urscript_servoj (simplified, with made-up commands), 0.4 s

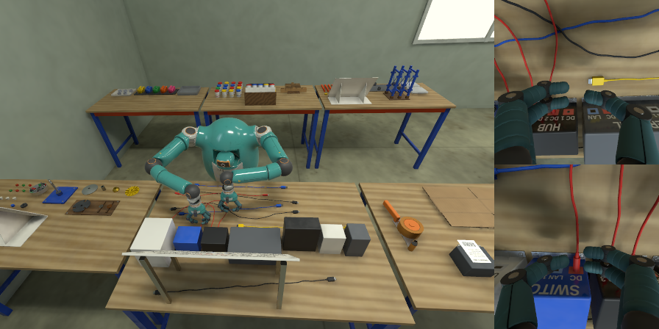R joints 90 47 -74 91 87 -85 -32, 506 -116 924, 4 -1 -100, -9 100 -1, 19, tips 0 -19 129, 12 17 130, -12 17 130. L joints 93 42 -70 101 88 -90 -18, 451 50 961, 5 0 -100, 10 100 0, 19, tips 0 19 129, 12 -18 131, -12 -18 130. Torso joints 474. Base. Camera 1285 230 1966, -78 -7 -63, -5 100 -4
right: servoj([1.5712, 0.8267, -1.2895, 1.5953, 1.5171, -1.4876, -0.5589])
right: rq_move(217)
right: set_thumb([0.000, -0.019, 0.129])
right: set_index([0.012, 0.017, 0.130])
right: set_middle([-0.012, 0.017, 0.130])
left: servoj([1.6306, 0.7388, -1.2282, 1.7586, 1.5293, -1.5753, -0.3099])
left: rq_move(216)
left: set_thumb([0.000, 0.019, 0.129])
left: set_index([0.012, -0.018, 0.131])
left: set_middle([-0.012, -0.018, 0.130])
set_torso([0.474])
set_base([0.000, 0.000, 0.0000])

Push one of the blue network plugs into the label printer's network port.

right: servoj([1.5762, 1.0146, -1.2653, 1.8662, 1.5689, -1.5067, -0.4577])
left: rq_move(215)
set_base([0.000, 0.000, 0.0002])
